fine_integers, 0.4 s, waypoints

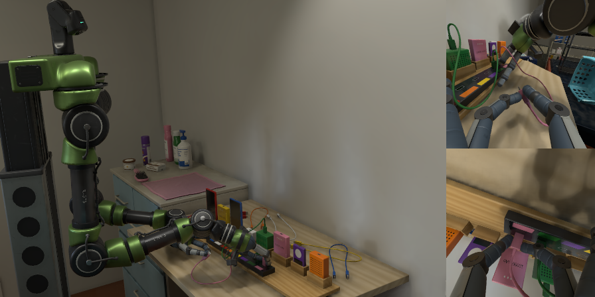R 566 -204 49, 63 16 -76, -57 76 -31, 57, tips 0 -20 147, 12 104 128, -12 5 139. L 405 -98 62, 56 -82 -15, -82 -57 2, 48, tips 0 11 149, 12 -103 128, -12 -5 144. Base. Camera 161 -1550 748, 21 95 -23, 97 -23 -5
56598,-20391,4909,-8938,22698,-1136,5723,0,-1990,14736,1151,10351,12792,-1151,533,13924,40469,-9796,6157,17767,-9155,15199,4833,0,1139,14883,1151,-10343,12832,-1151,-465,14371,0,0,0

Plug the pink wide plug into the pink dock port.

56688,-20556,5008,-8792,22822,-1251,4222,0,171,13875,1152,10364,12781,-1151,-1644,12613,40622,-9758,6124,17762,-9056,15128,3239,0,269,14583,1151,-10397,12847,-1151,1296,13360,1,29,-3
